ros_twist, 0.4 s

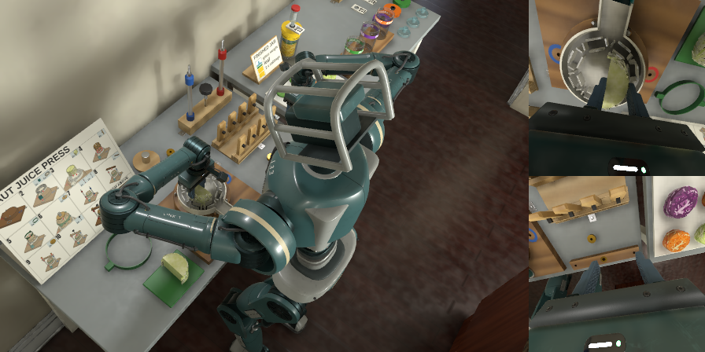R 289 -356 203, -1 -1 -100, -1 -100 1, 64. L 362 62 126, 1 0 -100, 1 100 0, 35. Base. Camera -175 659 1395, 26 -50 -82, -80 -59 11

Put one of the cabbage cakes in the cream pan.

right_twist: {linear: {x: 0.000, y: 0.000, z: 0.000}, angular: {x: 0.00, y: 0.00, z: 0.00}}
right_gripper: {position: 0.064}
left_twist: {linear: {x: 0.000, y: 0.000, z: -0.002}, angular: {x: 0.00, y: 0.00, z: 0.00}}
left_gripper: {position: 0.048}
cmd_vel: {linear: {x: 0.000, y: 0.000}, angular: {z: 0.000}}
